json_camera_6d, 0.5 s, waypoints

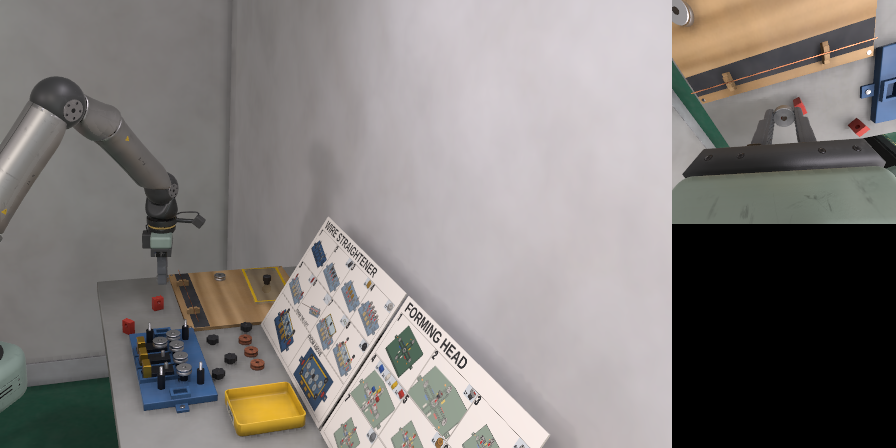R -417 126 1776, -7 94 34, 16 35 -92, 28. Base. Camera 807, 7 -94 -33
{"arm": {"position": [-0.417, 0.126, 1.776], "rotation": [0.984, 0.006, 0.178, 0.165, 0.347, -0.923], "gripper": 0.028}, "base": [0.000, 0.000, 0.000]}

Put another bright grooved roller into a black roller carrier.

{"arm": {"position": [-0.373, 0.195, 1.591], "rotation": [0.958, -0.022, 0.286, 0.276, 0.343, -0.898], "gripper": 0.015}, "base": [0.000, 0.000, 0.000]}
